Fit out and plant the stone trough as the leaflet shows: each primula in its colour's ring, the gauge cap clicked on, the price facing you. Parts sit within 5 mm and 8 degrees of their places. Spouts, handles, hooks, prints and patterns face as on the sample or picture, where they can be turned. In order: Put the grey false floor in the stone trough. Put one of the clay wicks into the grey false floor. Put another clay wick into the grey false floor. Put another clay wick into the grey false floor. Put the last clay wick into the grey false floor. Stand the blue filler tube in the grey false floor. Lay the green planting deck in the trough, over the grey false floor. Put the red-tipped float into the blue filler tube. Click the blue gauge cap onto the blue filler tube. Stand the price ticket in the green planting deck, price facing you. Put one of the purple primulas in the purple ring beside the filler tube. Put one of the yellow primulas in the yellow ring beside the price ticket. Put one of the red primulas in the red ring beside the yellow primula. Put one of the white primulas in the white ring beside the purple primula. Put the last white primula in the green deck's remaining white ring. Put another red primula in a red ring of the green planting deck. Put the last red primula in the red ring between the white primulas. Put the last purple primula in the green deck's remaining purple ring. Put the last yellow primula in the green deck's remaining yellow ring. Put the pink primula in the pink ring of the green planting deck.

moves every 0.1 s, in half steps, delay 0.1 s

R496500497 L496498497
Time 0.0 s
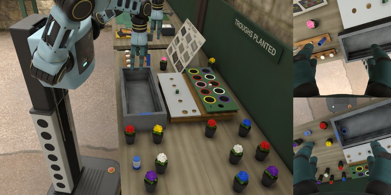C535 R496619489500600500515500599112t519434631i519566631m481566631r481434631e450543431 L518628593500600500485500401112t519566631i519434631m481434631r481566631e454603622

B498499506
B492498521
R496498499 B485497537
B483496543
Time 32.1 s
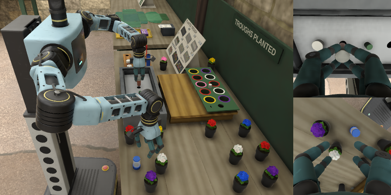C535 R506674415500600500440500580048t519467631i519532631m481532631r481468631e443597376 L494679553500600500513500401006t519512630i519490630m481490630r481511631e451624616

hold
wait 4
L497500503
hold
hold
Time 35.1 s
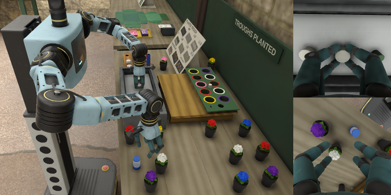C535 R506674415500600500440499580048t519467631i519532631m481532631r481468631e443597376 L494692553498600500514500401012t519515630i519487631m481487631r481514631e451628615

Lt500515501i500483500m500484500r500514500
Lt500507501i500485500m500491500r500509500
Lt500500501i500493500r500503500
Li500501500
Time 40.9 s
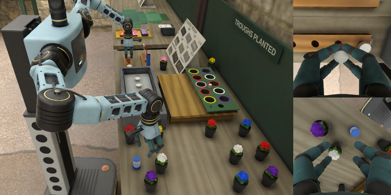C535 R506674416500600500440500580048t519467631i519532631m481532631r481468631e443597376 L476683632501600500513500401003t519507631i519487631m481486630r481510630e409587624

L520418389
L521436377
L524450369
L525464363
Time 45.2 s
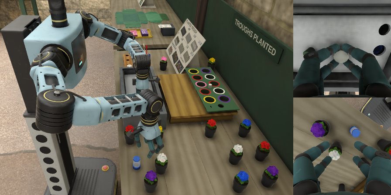C535 R506674415500600500440499580048t519467631i519532631m481532631r481468631e443598376 L499690515500600501513501401003t519507630i519487630m481486630r481510630e473638587

hold
L497504501
hold
hold
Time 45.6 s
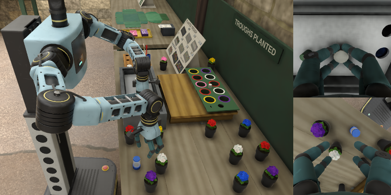C535 R506674415500600500440499580048t519467631i519532631m481532631r481468631e443598376 L499692515500600501513501401003t519507630i519487630m481486630r481510630e473638587

hold
Lt499496497i500508496m500510496r500491496
Lt499505500i500500499m500502499r500501499
Lt499515501i500491501m500492501r500511501
Lt500517501i500488501m500489501r500514501
Lt500515500i500487501m500488500r500514500
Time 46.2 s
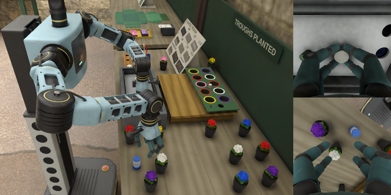C535 R506674415500600500440499580048t519467631i519532631m481532631r481468631e443598376 L499692515500600501513501401016t518516631i519484630m481483631r481515631e473638587

Lt500507500m500492500r500511500
Lt500502500i500497500m500497500r500506500
Lt500499500r500501500
Li500501500m500501500r500498500
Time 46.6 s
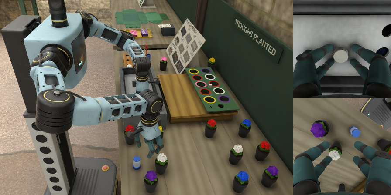C535 R506674415500600500440499580048t519467631i519532631m481532631r481468631e443598376 L499692515500600501513501401035t519525631i519474631m481474631r481527631e473638587

L497498501
L497492501
L497482501
L496466511
L494448527
L487438557498500499500
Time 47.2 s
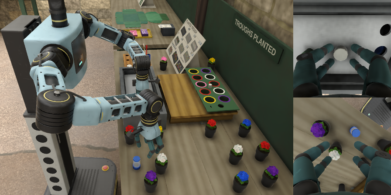C535 R506674415500600500440499580048t519467631i519532631m481532631r481468631e443598376 L499689515500600501513501401034t519525631i519475631m481475631r481525631e473638587

L479438590496500499500
L472450617494500498500
L469462635494500498500
L466472642494500500500
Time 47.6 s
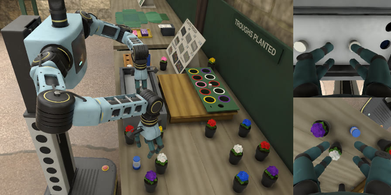C535 R506674415500600501440499580048t519467631i519532631m481532631r481468631e443598376 L496679530501600498513498401034t519525631i519475631m481475631r481525631e464630604

L465480646494500500500
L465488646492500500500
L465492646492500498500
L467494647494500498500
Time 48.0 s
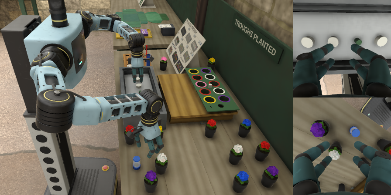C535 R506674415500600501440499580048t519467631i519532631m481532631r481468631e443598376 L491676553502600493513493401034t519525631i519475631m481475631r481525631e444617621

L467494647494500498500
L468496645494500498500
L466496644494500498500
L468498645494500498500
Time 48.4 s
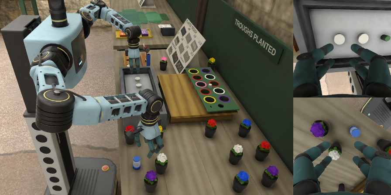C535 R506674415500600500440499580048t519467631i519532631m481532631r481468631e443598376 L486676576503599489512489401034t519525631i519475631m481475631r481525631e423599627

L467500647492500498500
L468508645493500496500
L468518645493500496500e448464486
L469536635495500496500
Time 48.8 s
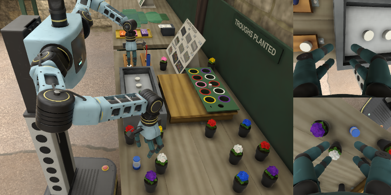C535 R506674415500600500440499580048t519467631i519532631m481532631r481468631e443598376 L481677599505599484512484402034t519525631i519475631m481475631r481525631e411588624

L472554619
L476564591498500499500
L484562558
L491548529500500500500
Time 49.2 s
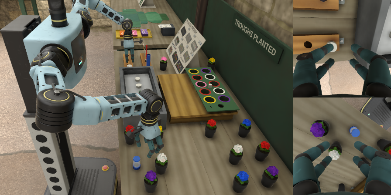C535 R506674416500600500440499580048t519467631i519532631m481532631r481468631e443598376 L477685617506598481512481403034t519525631i519475631m481475631r481525631e410590624

hold
hold
hold
hold
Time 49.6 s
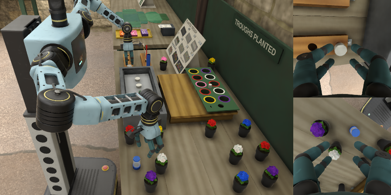C535 R506674416500600500440500580048t519467631i519532631m481532631r481468631e443598376 L477690620506598481512481403034t519525631i519475631m481475631r481525631e411591625

hold
L498500499
L498506499t500496500i500505500m500505500r500495500
L499516497
L499524497t500496500i500505500m500505500
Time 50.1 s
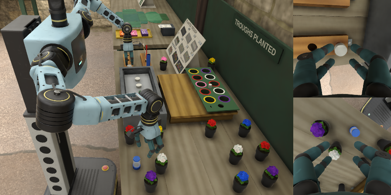C535 R506674416500600500440500580048t519467631i519532631m481532631r481468631e443598376 L477690620506598481512481403030t519523631i519477631m481477631r481523631e412591625

L499530497t500496500i500505500m500505500r500495500
L498528499t500496500i500505500m500505500
L498522499t500496500i500505500m500505500r500495500
L498512499t500496500i500505500m500505500r500495500
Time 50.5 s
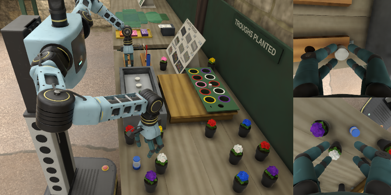C535 R506674416500600500440500580048t519467631i519532631m481532631r481468631e443598376 L477695620506598481512481403018t519518631i519484631m481483631r481517631e414593626

Lt500496500i500505500m500505500r500495500
Lt500496500i500505500m500505500r500495500
Lt500496500i500505500m500505500r500495500
L498490499t500498500i500503499m500503499r500497499
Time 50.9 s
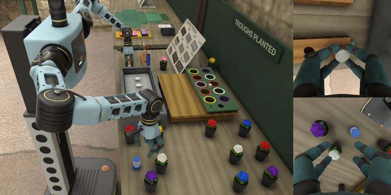C535 R506674415500600500440500580048t519467631i519532631m481532631r481468631e443598376 L477696620506598482512481403011t519514631i519487632m481487632r481513631e414593626

L498472499t500496498i500508496m500508496r500492496
L500446494t500493496i500513494m500513494r500488494
L503418484
L509398465i500511495
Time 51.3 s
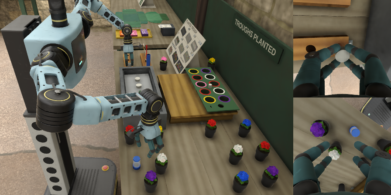C535 R506674416500600500440500580048t519467631i519532631m481532631r481468631e443598376 L477689619506598482512481403007t519512630i519489630m481489631r481511630e411590625

L513386443e464474489
L521390419
L527404398
L532424382
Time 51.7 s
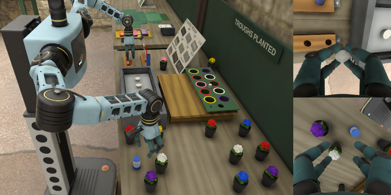C535 R506674415500600500440500580048t519467631i519532631m481532631r481468631e443597376 L480672608506598482512481403007t519512630i519489630m481489631r481511630e407587623

L538444369
L541464362
L540482357
L540496357
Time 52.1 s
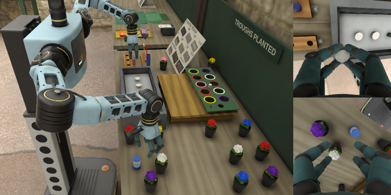C535 R506674415500600500440500580048t519467631i519532631m481532631r481468631e443597376 L487665586505598482512482402007t519512630i519489630m481489631r481511630e416592626

L541504356
L541508356
L541510356
L541512356
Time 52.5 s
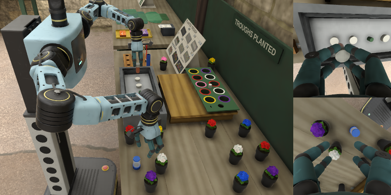C535 R506674415500600500440500580048t519467631i519532631m481532631r481468631e443597376 L494666563505598482512482402007t519512630i519489630m481489631r481511630e435609625

L541512354499500497500e633598434
L539512353
L539512353
L539512355
